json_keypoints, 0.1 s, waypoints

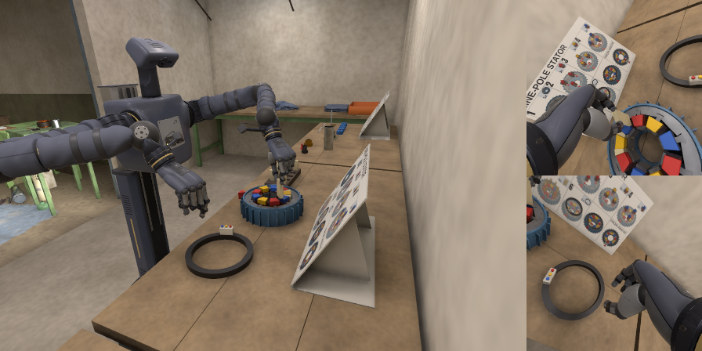R 450 -350 167, 0 0 -100, 100 0 0, 18, tips 15 23 124, 15 70 126, 7 44 74, -10 41 66, -21 39 59. L 575 -43 152, 1 0 -100, -75 66 -1, 8, tips 15 -31 124, 16 -64 125, 7 -45 62, -10 -43 56, -22 -41 51. Base. Camera 861 -870 505, -36 86 -36, 93 37 -4
{"right": {"points": [449.5, -349.5, 287.3, 430.5, -349.9, 167.3, 468.9, -349.8, 167.3], "thumb": [14.5, 23.3, 124.5], "index": [14.9, 69.9, 125.9], "middle": [6.5, 43.6, 73.9], "ring": [-10.2, 40.7, 65.6], "little": [-21.2, 39.4, 59.4]}, "left": {"points": [574.2, -43.2, 272.2, 564.8, -34.0, 152.1, 586.2, -52.8, 152.3], "thumb": [15.2, -31.1, 123.9], "index": [15.6, -63.9, 124.7], "middle": [6.8, -45.2, 62.3], "ring": [-10.0, -42.6, 55.7], "little": [-22.0, -41.5, 50.8]}, "base": [0.0, 0.0, 0.000]}

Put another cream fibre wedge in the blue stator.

{"right": {"points": [449.5, -350.5, 287.5, 430.4, -350.0, 167.4, 469.2, -350.1, 167.5], "thumb": [14.7, 24.0, 124.5], "index": [15.0, 69.1, 125.8], "middle": [6.5, 43.8, 74.0], "ring": [-10.3, 40.6, 63.8], "little": [-21.6, 39.4, 58.8]}, "left": {"points": [574.4, -43.4, 258.2, 567.9, -36.8, 138.1, 583.0, -50.0, 138.2], "thumb": [16.2, -43.3, 120.6], "index": [17.4, -51.4, 120.8], "middle": [6.8, -44.4, 62.9], "ring": [-10.1, -42.8, 55.6], "little": [-21.5, -41.5, 51.1]}, "base": [-0.6, 0.0, 0.001]}
